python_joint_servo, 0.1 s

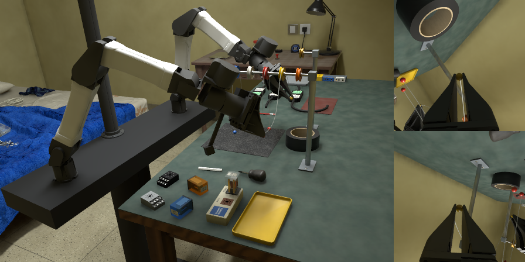R joints 24 31 84 7 71 -20, 579 -27 178, 60 62 -50, -76 64 -13, 11. L joints -9 10 119 -9 58 -50, 547 313 171, 81 -41 -42, 59 64 50, 10. Camera 919 -815 576, -52 75 -40, 84 54 -8
right.servo_j([0.414, 0.538, 1.462, 0.124, 1.238, -0.348])
right.gripper.move(0.011)
left.servo_j([-0.154, 0.169, 2.083, -0.162, 1.009, -0.880])
left.gripper.move(0.010)

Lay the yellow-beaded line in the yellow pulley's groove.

right.servo_j([0.448, 0.593, 1.461, 0.059, 1.257, -0.283])
right.gripper.move(0.008)
left.servo_j([-0.142, 0.248, 2.080, -0.204, 0.906, -0.898])
left.gripper.move(0.007)
